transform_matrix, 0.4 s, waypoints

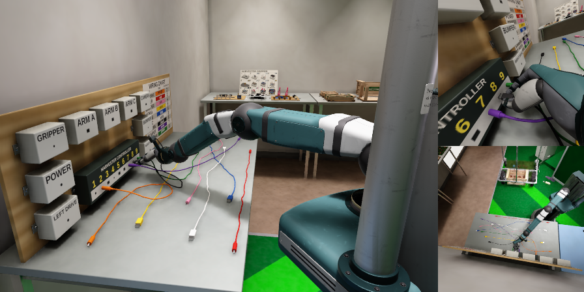R 867 346 67, 43 78 -46, 88 -48 0, 4, tips 14 33 124, 16 59 126, 6 46 63. Base. Camera -287 502 491, 87 -38 -31, -40 -91 -1
matrix: 0.223 0.876 0.427 0.867 0.404 -0.482 0.778 0.346 0.887 -0.001 -0.461 0.067; gripper: 0.004; thumb: 0.014 0.033 0.124; index: 0.016 0.059 0.126; middle: 0.006 0.046 0.063
base: 0.000 0.000 0.000

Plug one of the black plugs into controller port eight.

matrix: 0.232 0.884 0.405 0.868 0.437 -0.467 0.769 0.349 0.869 -0.001 -0.495 0.069; gripper: 0.000; thumb: 0.016 0.049 0.119; index: 0.019 0.043 0.120
base: 0.000 0.000 0.001
